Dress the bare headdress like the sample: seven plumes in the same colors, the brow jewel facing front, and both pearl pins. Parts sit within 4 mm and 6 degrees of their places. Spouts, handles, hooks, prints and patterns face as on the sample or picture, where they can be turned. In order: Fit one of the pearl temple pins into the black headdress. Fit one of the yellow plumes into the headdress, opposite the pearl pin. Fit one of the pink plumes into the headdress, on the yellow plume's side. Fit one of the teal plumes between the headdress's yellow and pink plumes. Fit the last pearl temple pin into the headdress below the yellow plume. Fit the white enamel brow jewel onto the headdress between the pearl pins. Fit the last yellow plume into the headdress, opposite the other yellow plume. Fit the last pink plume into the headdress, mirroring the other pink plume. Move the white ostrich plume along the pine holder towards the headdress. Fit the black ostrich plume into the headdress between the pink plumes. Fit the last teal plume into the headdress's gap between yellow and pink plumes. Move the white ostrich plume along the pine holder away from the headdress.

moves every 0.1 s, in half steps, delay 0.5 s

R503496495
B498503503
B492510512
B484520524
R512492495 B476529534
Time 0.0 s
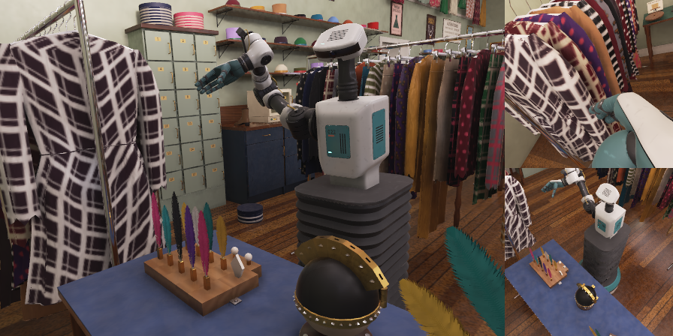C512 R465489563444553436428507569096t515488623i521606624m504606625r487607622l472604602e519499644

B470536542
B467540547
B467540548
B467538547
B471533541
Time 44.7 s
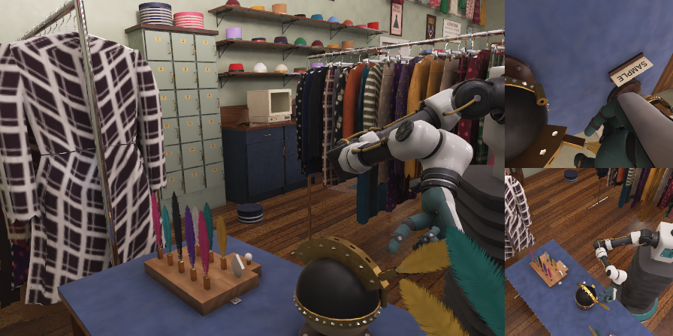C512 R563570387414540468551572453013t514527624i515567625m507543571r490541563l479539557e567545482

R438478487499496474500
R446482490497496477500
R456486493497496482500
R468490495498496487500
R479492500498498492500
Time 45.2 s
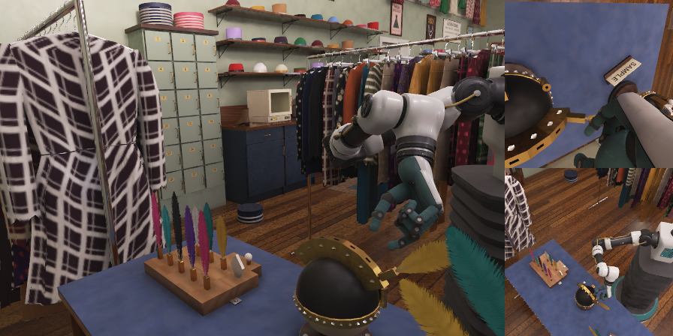C512 R555560388425562475566564461013t514527624i515567625m506543573r490541565l478539559e563537478

R491494499
hold
hold
hold
B500499499
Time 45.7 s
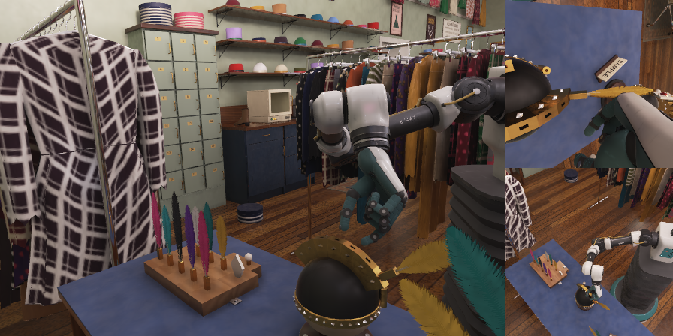C512 R543557386438573471578550462013t514527624i515567625m507543574r490540566l478539559e562534477

B500495496
B499489493
R498498503 B499482489
B499477484
B499472480
B498467478
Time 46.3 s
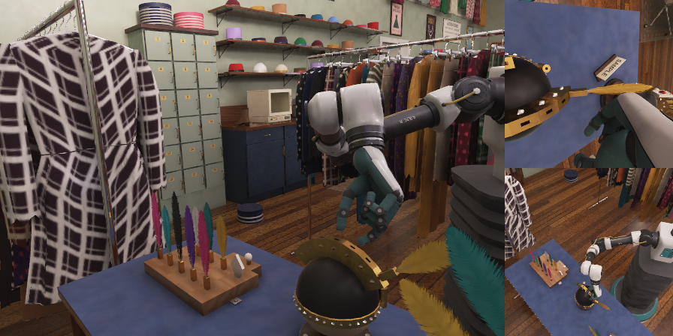C512 R542557386439574471578549462013t514527624i515567625m507543574r490540566l478539559e561534477

B497462475
B497459472
B497456470
B497455469
B496452467
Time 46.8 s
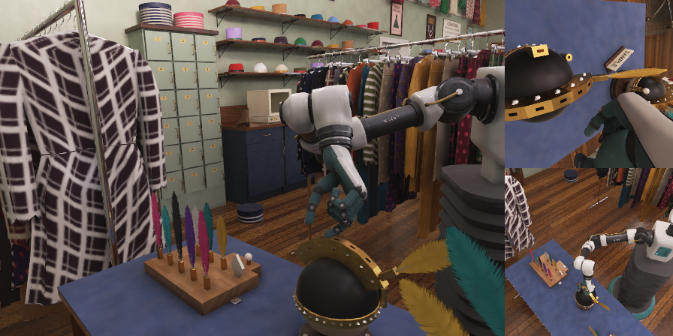C512 R528557396438574474576549458013t514527624i515567625m507543574r490540566l478539559e553533486

B496451466
B496451467
B496451467
B497452467
B497455469
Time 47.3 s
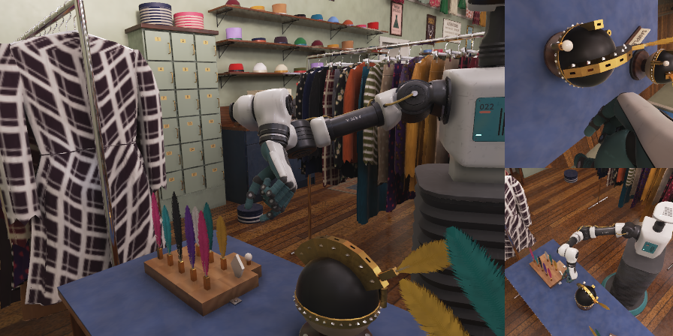C512 R499557421435574481571549450013t514527624i515567625m507543574r490540566l478539559e534533508

B497457471
B497460473
B498465475
B498468478
B498473482
